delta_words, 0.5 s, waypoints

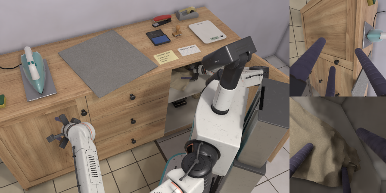R 321 1378 1519, -75 45 48, -38 -89 24, 115. L -363 1040 741, -55 61 56, -43 -79 44, 81. Camera 1855, 1 74 67, 100 -2 0

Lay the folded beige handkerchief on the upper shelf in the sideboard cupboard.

R down 6 near 1 tipaway 0 close 4 L right 0 tipaway 0
